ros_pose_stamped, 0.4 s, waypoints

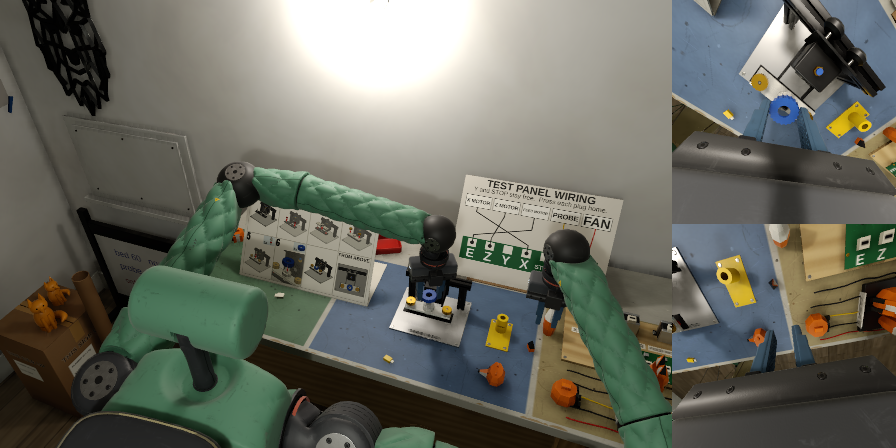R 505 -616 166, 0 0 -100, -12 -99 0, 23. L 564 -341 131, 7 3 -100, 35 -94 0, 39. Base. Camera -412 -417 1078, 76 25 -60, 27 -96 -5
right_pose: {position: {x: 0.5045, y: -0.6156, z: 0.1658}, orientation: {x: -0.998, y: 0.058, z: 0.001, w: 0.001}}
right_gripper: {position: 0.0229}
left_pose: {position: {x: 0.5644, y: -0.3408, z: 0.1309}, orientation: {x: -0.983, y: -0.177, z: -0.038, w: 0.009}}
left_gripper: {position: 0.0389}
base: {forward: 0.0000, left: 0.0000, turn_left: 0.000}

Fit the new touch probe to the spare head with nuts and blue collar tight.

right_pose: {position: {x: 0.5041, y: -0.6160, z: 0.1657}, orientation: {x: -0.998, y: 0.058, z: 0.001, w: 0.001}}
left_pose: {position: {x: 0.5645, y: -0.3411, z: 0.1252}, orientation: {x: -0.984, y: -0.177, z: -0.038, w: 0.009}}
left_gripper: {position: 0.0326}
base: {forward: 0.0000, left: -0.0001, turn_left: 0.000}
